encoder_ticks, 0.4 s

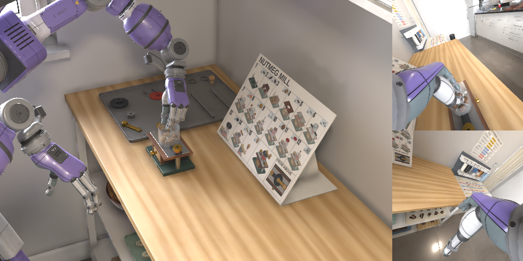R joints 96 51 -57 130 -121 100 -114, 457 -154 264, 0 0 -100, 100 0 0, 96, tips 15 -12 123, 21 106 124, 4 106 125, -13 107 122. L joints -26 127 -3 79 10 54 92, 443 393 134, -22 -22 -95, -70 71 0, 8, tips 15 -31 125, 15 -64 125, 6 -43 74, -10 -41 66. Torso joints 465. Base. Camera 1096 -1062 1120, -30 79 -54, 93 36 0
3138,2633,1399,3525,671,3183,753,96,15,-12,123,21,106,124,4,106,125,-13,107,122,1754,3489,2011,2951,2157,2664,3092,8,15,-31,125,15,-64,125,6,-43,74,-10,-41,66,465,0,0,2048

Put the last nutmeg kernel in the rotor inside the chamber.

3138,2633,1399,3525,671,3183,753,96,15,-12,123,21,106,124,4,106,125,-13,107,122,1734,3491,2023,2918,2160,2685,3092,5,15,-33,124,16,-61,126,6,-43,74,-10,-41,67,465,0,0,2048
